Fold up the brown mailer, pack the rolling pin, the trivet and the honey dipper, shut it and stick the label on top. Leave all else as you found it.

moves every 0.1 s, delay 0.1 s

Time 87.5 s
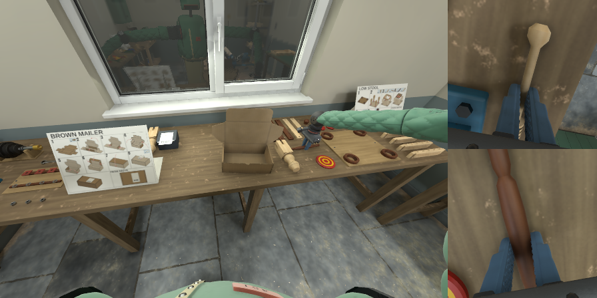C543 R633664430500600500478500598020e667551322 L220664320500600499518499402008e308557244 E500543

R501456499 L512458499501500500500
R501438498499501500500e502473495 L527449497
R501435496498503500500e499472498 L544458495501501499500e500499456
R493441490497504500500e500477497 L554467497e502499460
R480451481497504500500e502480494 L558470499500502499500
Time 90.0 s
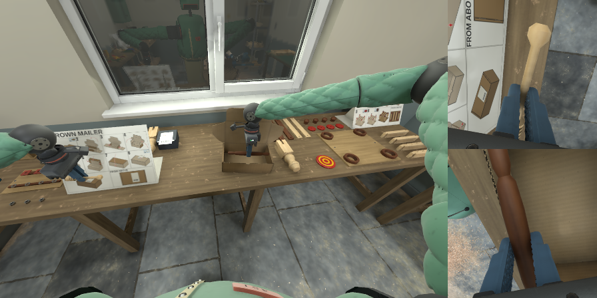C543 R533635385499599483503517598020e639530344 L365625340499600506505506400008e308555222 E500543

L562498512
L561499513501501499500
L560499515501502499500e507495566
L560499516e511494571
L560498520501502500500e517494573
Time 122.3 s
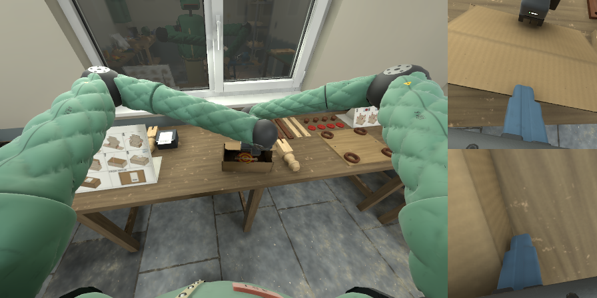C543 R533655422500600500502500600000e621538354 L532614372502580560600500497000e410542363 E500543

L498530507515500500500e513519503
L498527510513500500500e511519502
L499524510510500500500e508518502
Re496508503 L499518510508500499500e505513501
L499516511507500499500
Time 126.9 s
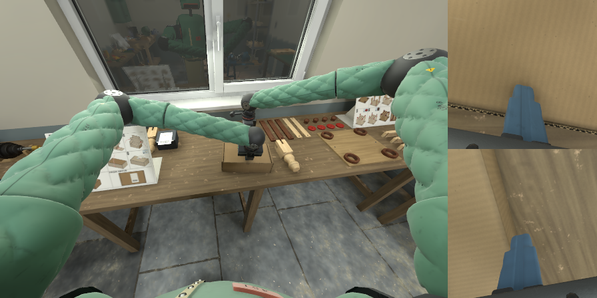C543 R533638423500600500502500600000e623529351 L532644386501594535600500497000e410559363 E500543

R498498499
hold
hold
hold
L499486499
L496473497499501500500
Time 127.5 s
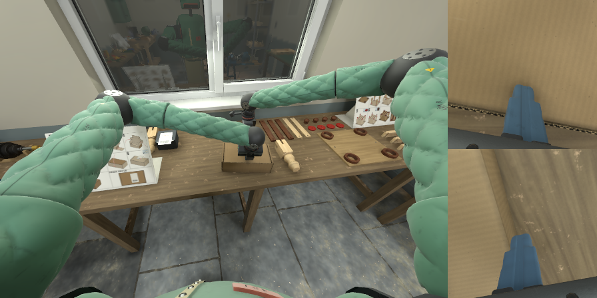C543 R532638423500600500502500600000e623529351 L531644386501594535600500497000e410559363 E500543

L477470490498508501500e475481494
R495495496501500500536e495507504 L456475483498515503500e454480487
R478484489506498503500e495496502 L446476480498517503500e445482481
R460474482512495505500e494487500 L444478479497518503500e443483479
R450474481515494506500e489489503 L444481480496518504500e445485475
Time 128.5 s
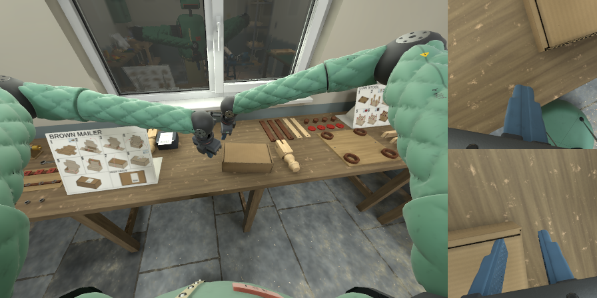C543 R497628414483593532492466594036e614521354 L483623370508597523582507444000e361541340 E500543

R440500493515494507500e465519517 L441495486497518504500e453499455
R442499493515494507500e465523516 L442495487497518504500e456500454
R444500494515495507500e466528515 L443497487496517504500e459502453
R442500495515494508500e463534515 L442496487496518504500e462503450
R442501496515494507500e463537514 L442496488497518504500e466505449
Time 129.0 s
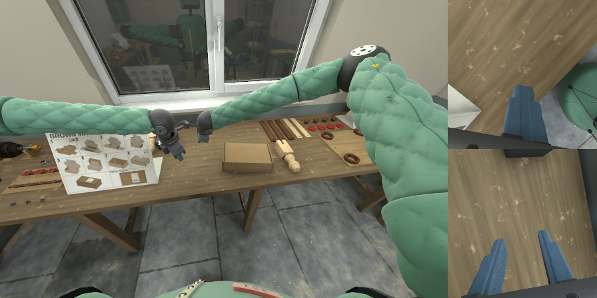C543 R464628411467578553489440579036e597529362 L451621363508599514558507419000e335539313 E500543

R443503496515495507500e462540512 L442496488497518504500e470506450
R444507499516495508500e461546510 L443496487496518504500e473507451
R446513503516494508500e461551507 L443496487496517504500e478508453
R448520506516494507500e460558504 L442496487497518505500e480509452
R453523508514495506500e462558501 L442496487497518504500e482510452
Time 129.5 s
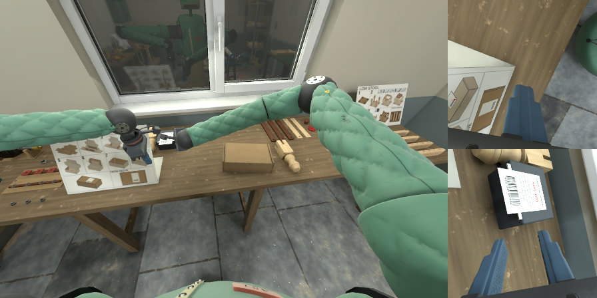C543 R433633411451555567490419558036e578549367 L419620357505600506527504404000e318542283 E500543

R473514505509497504500e476538499 L443496488497518504500
R492505501e489518499 L446496488497517504500
Re495505500 L468496491498510503500
hold
hold
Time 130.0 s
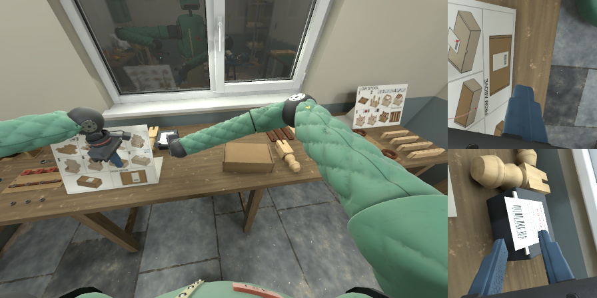C543 R423638413446545571492413549036e570563368 L394618351501600500501500400000e311547258 E500543

hold
hold
hold
R501498499 L501497498
R502498499 L502497498
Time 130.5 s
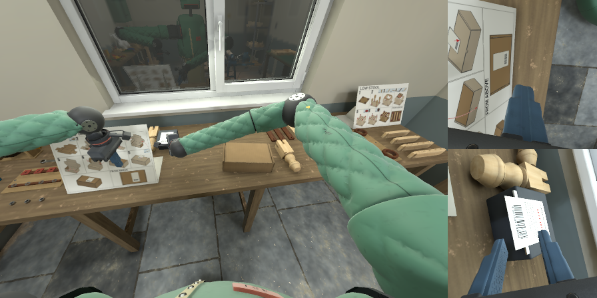C543 R423638413446545571492413549036e569563368 L394618351500600500501500400000e311547258 E500543

R503499499
hold
L501498499
hold
R498500502
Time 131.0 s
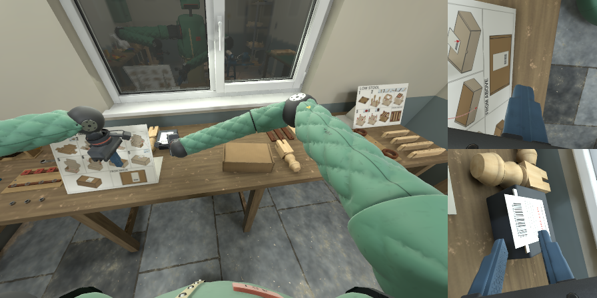C543 R423638413446545571492413549036e570563368 L394618351500600500501500400000e310547258 E500543

R494505507
R492508510
R491509510500499501500
R491508510
R492509510
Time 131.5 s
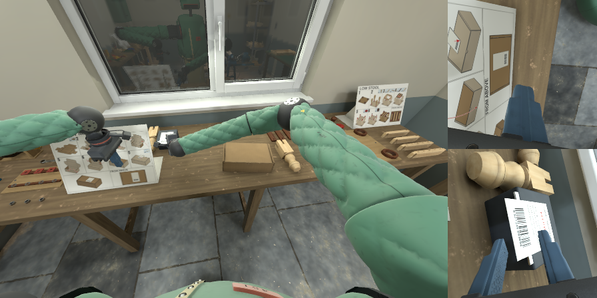C543 R419643418445545570492413549036e566567367 L394618351500600500501500400000e311547258 E500543

R494507507
R497502502
R500498500
hold
R502498499500500500464
hold
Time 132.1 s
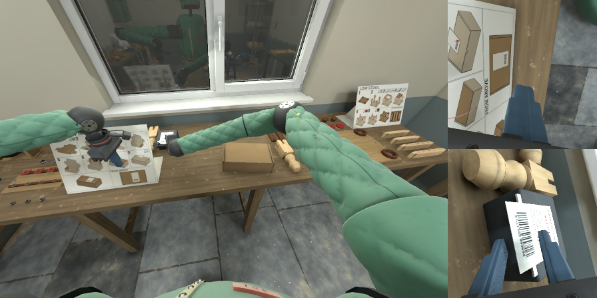C543 R417645421445545570492413549036e563570367 L395618351500600500501500400000e311547258 E500543

hold
hold
hold
hold
hold
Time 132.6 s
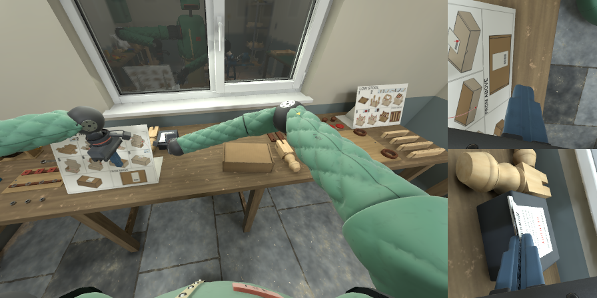C543 R416643422445543572493412547001e563570368 L394618352500600500501500400000e310548259 E500543

hold
hold
hold
R502498491499500499500e496496500
R503487487502500500500e498491501
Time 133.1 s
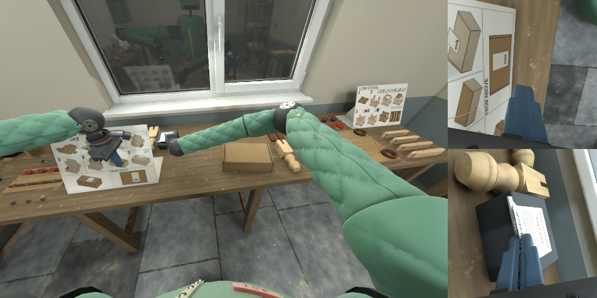C543 R416643422445541572493411546000e563570368 L394618352500600500501500400000e310547259 E500543

R505476486504500500500e503490501
R506470491506500501500e503491501
R505469493507500501500
R508471495506500501500
R521468497504501501500
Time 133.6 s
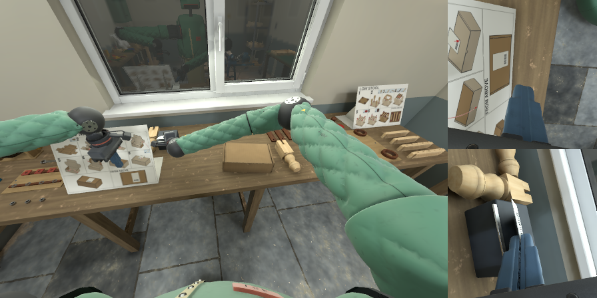C543 R418632417444534576494407537000e566566368 L395619351500600500501500400000e311547258 E500543

R536466498502502500500e529478500
R548476493501503500500e537481498
R553490486500502500500e542494495 L506498500
R555498484500502500500e543500493 L526497508501501500500
R556499484500503500500e545501491 L547496518502501500500e516486556
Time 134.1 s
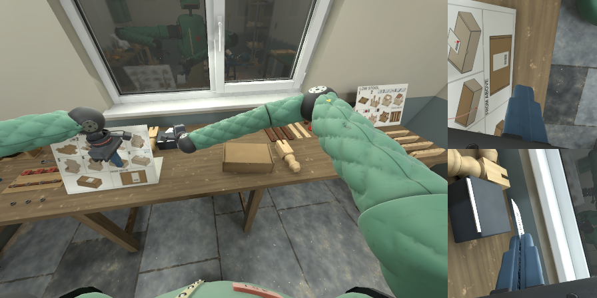C543 R438620413447531579496406534000e586557367 L395619352500600500501500400000e311547259 E500543

R555501485500503500500e543503489 L557495523e522482567
R555502485500502501500e544502487 L559495523502501500500e525483566
R555502483500502500500e545502485 L559495522503501500500e529487564
R553499483500503500500e544500484 L557494521e531488561
R553499483500503500500e544501481 L557494520502500499500e536490560
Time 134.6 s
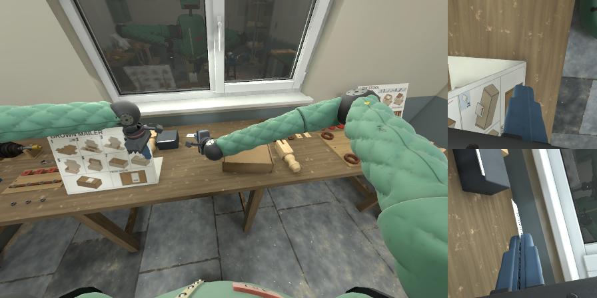C543 R468621405450531581498406534000e612556359 L423617363500600504500504400000e321539291 E500543

R554500483500502500500e546502478 L558495521503500499500e539491558
R555500483500502500500e547502475 L559497523503501500500e543492558
R555501484500503500500e546501472 L558500524502501500500e546495555
R554500484500503500500e544501470 L556503525502501500500e547499551
R554501485500503500500e545500468 L554506526e548504548
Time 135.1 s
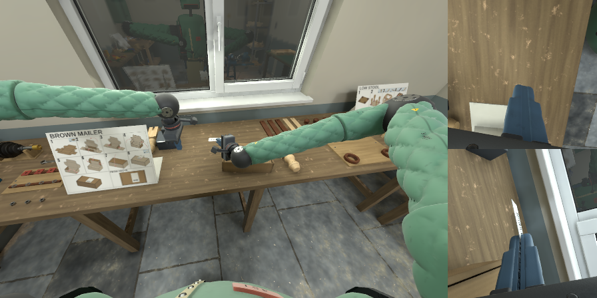C543 R497621396454531583499406534000e638555346 L454616376500600507499507400000e342533321 E500543

R555502487e545500463 L554509527503500499500e550506545
R556502490500502500500e545501459 L554511528503500499500e551509542
R556504493500503500500e542502458 L553512529503501500500e552511539
R552505496e536502460 L552513529e554511536
R531503498501501500500e520501476 L551514530503501499500e555511532
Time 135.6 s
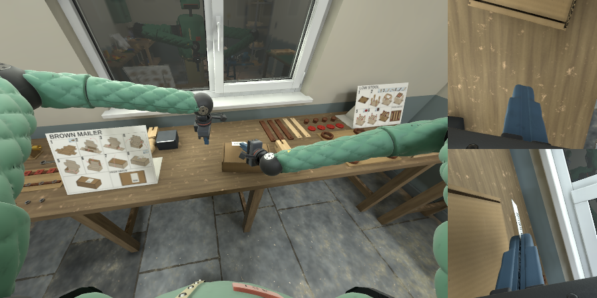C543 R526623390458531586501406535000e663555324 L483622392500599511498511401000e368535344 E500543

R509499499e504500495 L547513527
R498498500e497502503 L526507516
hold
L497498499
L498497498501500500500
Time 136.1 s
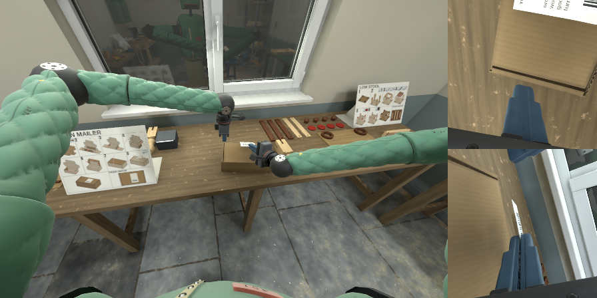C543 R534624390459530586501406534000e667555317 L501627403500599513497513401000e386538354 E500543

hold
hold
R499500500 L499500500
L497500500
R498499500
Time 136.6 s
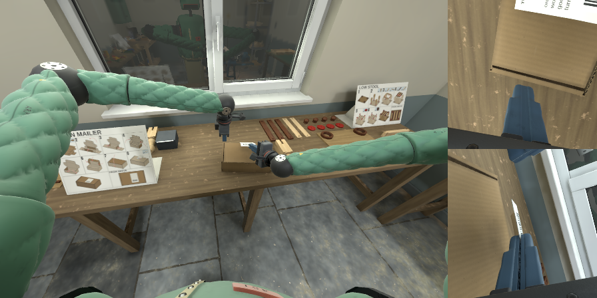C543 R534624390459530586501406534000e668555317 L502627403500599514497514401000e386537355 E500543

hold
hold
hold
R498509501
R498520502
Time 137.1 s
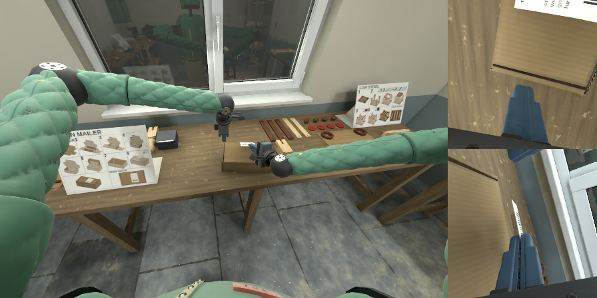C543 R534624391459530586501406534000e668555317 L501627403500599514497514401000e386538355 E500543

R498522498e493515507
R498517494e493512506 L502500500
R498515492e495510505 L519506503
R499516492 L538513506
R500517493 L547516508
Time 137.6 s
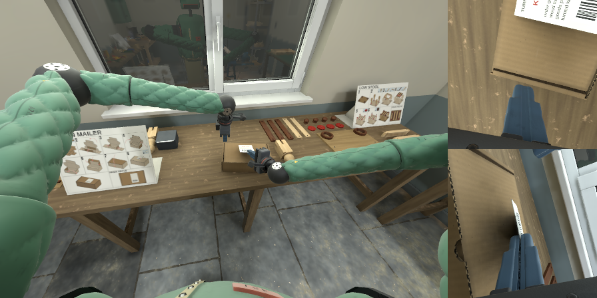C543 R534635389459530586501406534000e667562319 L505629404501599514497514401000e390539356 E500543

R500515494 L547517508
R499508495 L545518505e549519514
R498501497 L541519502e546517511
L525520499
L506518499
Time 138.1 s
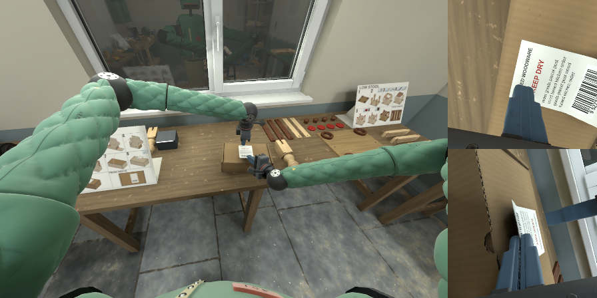C543 R533642387459530586502406534000e665567319 L530640408500599513497513401000e414547364 E500543

L498510500
hold
hold
R499495500499500500522
R499490502
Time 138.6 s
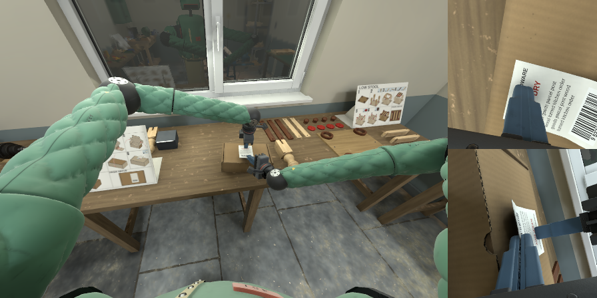C543 R533641387460530586501406534000e665567319 L532644408500599514497514401000e417550365 E500543

hold
R499496498
R503495490
R508492482e509497489
R510491478e512495486
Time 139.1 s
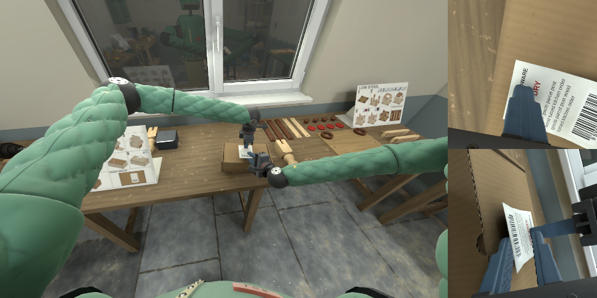C543 R534638386460531586501406535022e667565318 L532644408500599514497514401000e417550365 E500543

R512490477e513495483 L498502499
R522485481497502499500e520488474 L498496499
R535480485493503498500 L498490496
R542479489491504498500e531483450 L498490481
R544481493490504498500e530485447 L498496468
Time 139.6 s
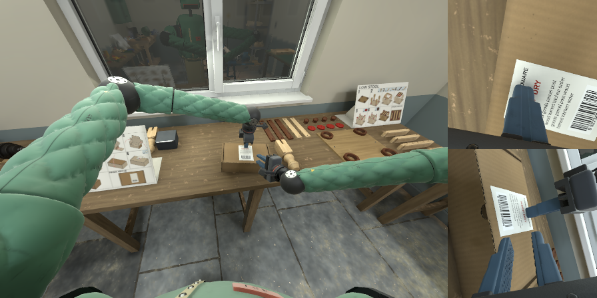C543 R545632376462536585501408539022e677559303 L532642408500599514497514401000e416549365 E500543

R544484497491504498500e523482454 L498505476
R545487500491504497500e521488453 L498511492
R546488502490504497500e518494453 L499509499
R546488502490504498500 L499502500
R548487501491504498500 L499496500
